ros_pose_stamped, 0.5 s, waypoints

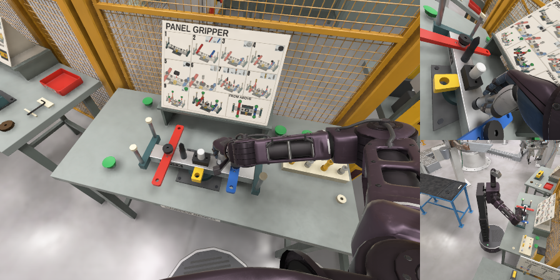R 447 -93 109, 2 0 -100, 95 31 2, 14, tips 11 23 104, 20 49 105, 5 51 105, -8 36 47, -18 35 43. Base. Head -8 55. Camera 122 -12 691, 57 -8 -82, -14 -99 0
pose: {position: {x: 0.4472, y: -0.0926, z: 0.1091}, orientation: {x: 0.586, y: 0.810, z: 0.006, w: 0.006}}
gripper: {position: 0.0144}
thumb: {thumb_x: 0.0115, thumb_y: 0.0230, thumb_z: 0.1045}
index: {index_x: 0.0202, index_y: 0.0489, index_z: 0.1052}
middle: {middle_x: 0.0048, middle_y: 0.0509, middle_z: 0.1052}
ring: {ring_x: -0.0082, ring_y: 0.0363, ring_z: 0.0469}
little: {little_x: -0.0183, little_y: 0.0346, little_z: 0.0427}
base: {forward: 0.0000, left: 0.0000, turn_left: 0.000}
head: {pan: -0.141, tilt: 0.959}

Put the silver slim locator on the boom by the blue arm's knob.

pose: {position: {x: 0.4467, y: -0.0922, z: 0.1024}, orientation: {x: 0.586, y: 0.810, z: 0.006, w: 0.007}}
gripper: {position: 0.0000}
thumb: {thumb_x: 0.0123, thumb_y: 0.0270, thumb_z: 0.1034}
index: {index_x: 0.0202, index_y: 0.0467, index_z: 0.1041}
middle: {middle_x: 0.0048, middle_y: 0.0487, middle_z: 0.1039}
ring: {ring_x: -0.0083, ring_y: 0.0365, ring_z: 0.0466}
little: {little_x: -0.0177, little_y: 0.0339, little_z: 0.0434}
base: {forward: 0.0001, left: 0.0002, turn_left: 0.000}
head: {pan: -0.139, tilt: 0.959}
